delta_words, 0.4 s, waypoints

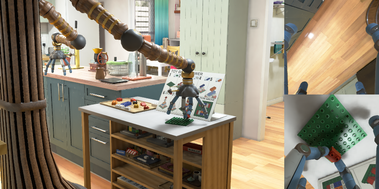R 258 485 1909, 0 100 0, 47 0 88, 26, tips 0 -22 178, 116 0 177, 0 24 178, -115 0 177. L -684 341 2752, 0 100 0, 64 0 -77, 195, tips 0 110 179, 110 0 179, 0 -110 179, -110 0 179. Base. Camera 529, 0 19 98, 100 0 0

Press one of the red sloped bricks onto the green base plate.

R left 1 down 14 tipaway 0 close 15t500514492i500500500m500478488r500500500 L right 0 tipaway 0 B500500500
